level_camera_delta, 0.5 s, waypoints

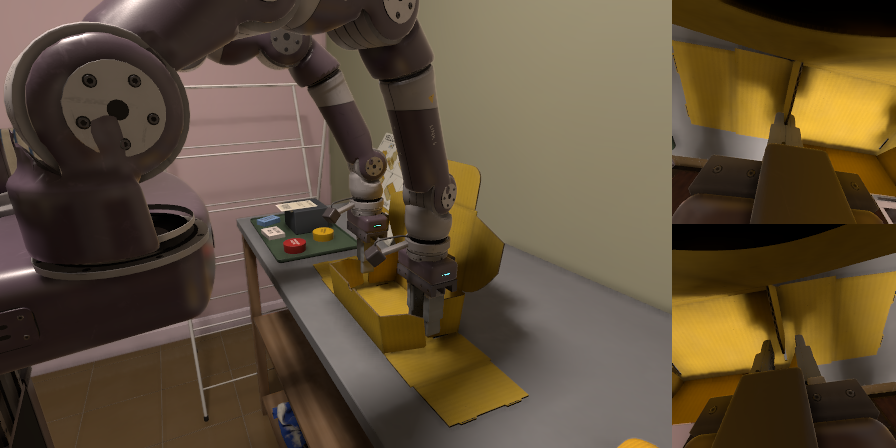R 138 375 575, 1 100 0, 40 -1 -92, 32. L 55 367 779, -1 100 0, 39 0 -92, 3. Base. Camera 1272, -1 33 95, 100 3 0

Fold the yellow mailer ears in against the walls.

R498491499500500500500 L498508499501500500502 B500500500
